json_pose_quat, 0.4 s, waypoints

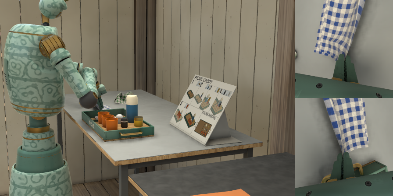R 359 -29 54, 34 11 -93, 94 -2 34, 2. L 354 216 54, 33 -13 -93, -94 -6 -33, 2. Base. Camera -256 -2318 556, 36 91 -19, 93 -37 0
{"right": {"position": [0.359, -0.029, 0.054], "rotation": [0.084, 0.694, 0.697, 0.160], "gripper": 0.002}, "left": {"position": [0.354, 0.216, 0.054], "rotation": [0.071, -0.709, 0.681, -0.168], "gripper": 0.002}, "base": [0.000, 0.000, 0.000]}

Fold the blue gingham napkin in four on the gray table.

{"right": {"position": [0.336, -0.029, 0.034], "rotation": [0.096, 0.694, 0.692, 0.173], "gripper": 0.001}, "left": {"position": [0.332, 0.216, 0.034], "rotation": [0.086, -0.708, 0.678, -0.179]}}
